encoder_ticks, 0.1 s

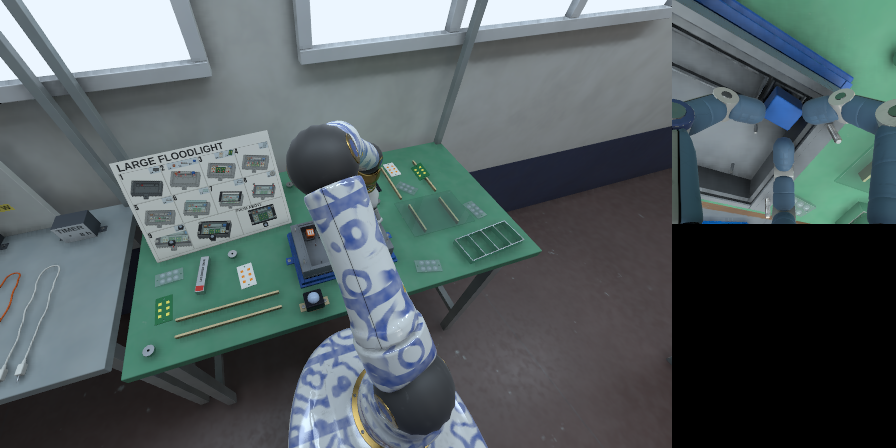R joints -18 45 -43 101 41 44 45, 550 -117 865, 10 -5 -99, 2 -100 5, 32, tips 0 -24 133, 21 12 133, -21 12 132. Torso joints 518. Base. Camera 14 129 1538, 61 -19 -77, -29 -96 0
1841,2555,1563,3193,2511,2550,2560,32,0,-24,133,21,12,133,-21,12,132,518,0,0,2048

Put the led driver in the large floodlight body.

1828,2532,1544,3187,2488,2578,2577,32,0,-24,133,20,12,132,-21,12,132,518,0,0,2048
